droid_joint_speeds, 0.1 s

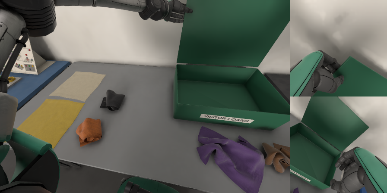R joints 91 80 -43 120 87 -89 30, 445 -302 369, 9 1 -100, 98 16 9, 32, tips 15 23 124, 21 70 126, 4 70 125, -12 71 122, -27 73 109. L joints 128 21 -135 65 165 1 48, 776 42 364, 40 -88 -26, -90 -43 4, 0, tips 16 -42 122, 23 -56 124, 4 -57 124, -12 -57 122, -27 -58 109. Torso joints 230. Base. Head 19 40. Camera 141 26 480, 62 25 -74, 32 -95 -5

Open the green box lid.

[0.00, 0.00, 0.00, 0.00, 0.00, 0.00, 0.00, 0.67, 0.000, 0.000, 0.000, 0.000, 0.000, 0.000, 0.000, 0.000, 0.000, 0.000, 0.000, 0.000, 0.000, 0.000, 0.000, 0.00, 0.00, 0.00, 0.00, 0.00, 0.00, 0.00, 1.00, 0.000, 0.000, 0.000, 0.000, 0.000, 0.000, 0.000, 0.000, 0.000, 0.000, 0.000, 0.000, 0.000, 0.000, 0.000, 0.000, 0.000, 0.000, 0.00, 0.00, 0.00]
